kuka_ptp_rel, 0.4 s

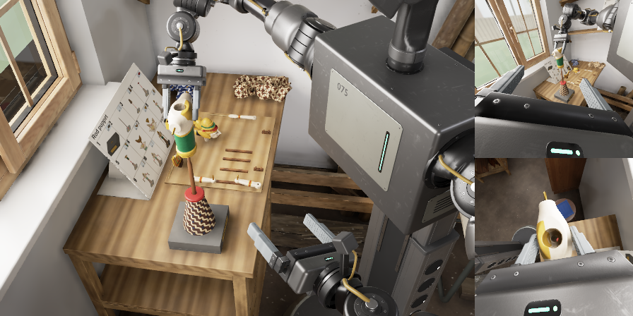R joints -61 92 83 138 -67 17 -86, 386 -358 1208, 33 47 -82, 82 -57 0, 61. L joints 35 52 -14 139 -45 20 -116, 379 128 1304, 7 -100 -7, -92 -4 -39, 110. Torso joints 871. Base. Camera 641 552 1941, -29 -66 -69, -90 44 -5

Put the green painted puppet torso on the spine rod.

R: PTP_REL {A1 -2.43, A2 -0.47, A3 -3.27, A4 0.37, A5 2.67, A6 -4.10, A7 -2.20}
R: GRIP(51.1)
